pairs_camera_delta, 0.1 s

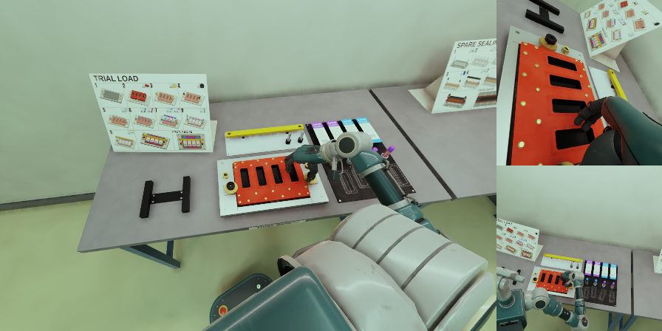R 182 24 703, 0 56 83, -89 -39 26, 61, tips 25 6 124, 23 82 125, 6 82 125, -9 40 66, -21 39 60. Base. Head -30 56. Camera 1541, 0 -56 -83

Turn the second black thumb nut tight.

position x=+2 y=-10 z=+6 rotation rx=+0.5 ry=-0.9 rz=-1.2 grip=-10 thumb thumb_x=-5 thumb_y=+9 thumb_z=+0 index index_x=+0 index_y=+0 index_z=+0 middle middle_x=+0 middle_y=+0 middle_z=+0 ring ring_x=+0 ring_y=-1 ring_z=+0 little little_x=+0 little_y=-1 little_z=+0 | base forward=+0 left=+0 turn_left=+0.0 | head pan=+0.2 tilt=-0.1
